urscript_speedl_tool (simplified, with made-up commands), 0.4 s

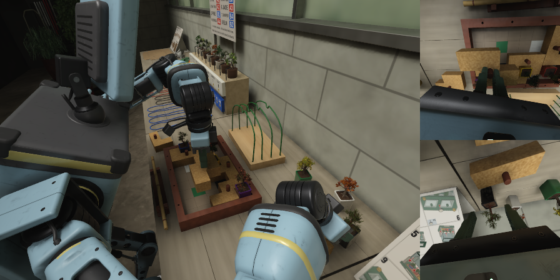R 269 494 326, 60 77 24, -36 -1 93, 64. L -52 420 508, 0 100 0, -4 0 100, 13. Base. Camera 601, -4 56 83, 100 8 0

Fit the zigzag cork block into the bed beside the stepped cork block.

right: speedl(in_tool([0.000, 0.000, 0.000, 0.00, 0.00, 0.00]), a=5)
right: rq_move(107)
left: speedl(in_tool([-0.001, 0.001, 0.153, 0.00, 0.00, 0.00]), a=5)
left: rq_move(255)
set_base([0.000, 0.000, 0.000])
